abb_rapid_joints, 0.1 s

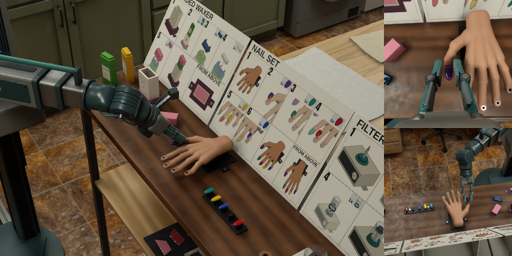R joints -40 90 41 44 34 -66 122, 466 498 80, -1 65 -76, 100 1 0, 21. Torso joints 660. Camera 1628 -145 1145, -68 40 -62, 52 86 -1
MoveAbsJ [-39.9,90.3,41.3,44.2,33.7,-66.1,121.8], vmax, fine, tool0;
g_MoveTo 21.0;
Set_torso [659.8];

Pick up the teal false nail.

MoveAbsJ [-38.5,93.2,49.2,52.1,33.5,-69.3,122.4], vmax, fine, tool0;
